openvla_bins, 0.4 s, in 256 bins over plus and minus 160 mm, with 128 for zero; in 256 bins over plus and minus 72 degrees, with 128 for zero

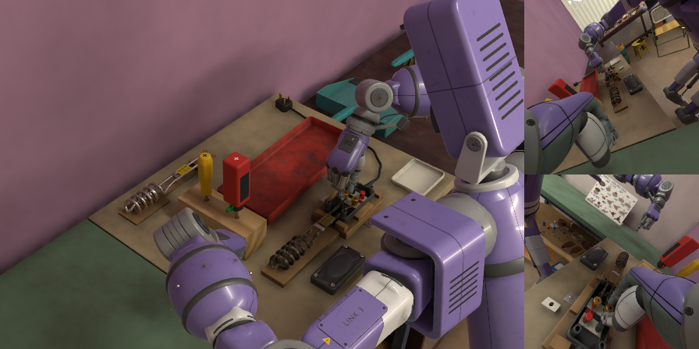R 186 38 1555, -1 77 63, -61 49 -61, 7, tips 19 32 124, 16 63 125, 6 45 64, -10 41 57. L -60 192 1241, -2 77 64, -49 55 -68, 0, tips 21 -44 80, 17 -46 124, 6 -44 75, -10 -40 66. Base. Camera 1926, 2 -77 -64

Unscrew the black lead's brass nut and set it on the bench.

129 128 128 127 180 170 22 128 127 128 128 128 128 128 128 128 128 128 128 128 128 128 128 128 128 0 128 128 128 128 128 128 128 128 128 128 128 128 128 128 128
